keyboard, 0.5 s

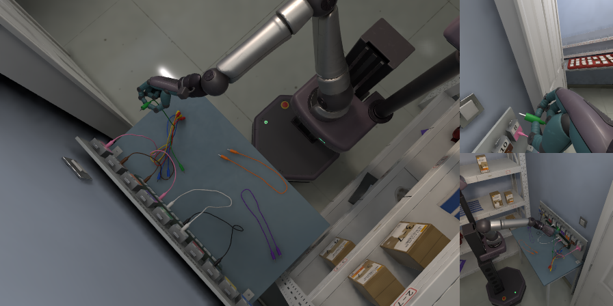R -253 1034 302, -60 60 -53, -72 -12 68, 0, tips 18 35 106, 19 57 107, 6 45 63, -10 43 55, -22 42 51. Base. Camera 1497, 0 99 15, 100 0 0

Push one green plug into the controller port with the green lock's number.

> d16 r152 s31 k1 e2 l4 x1
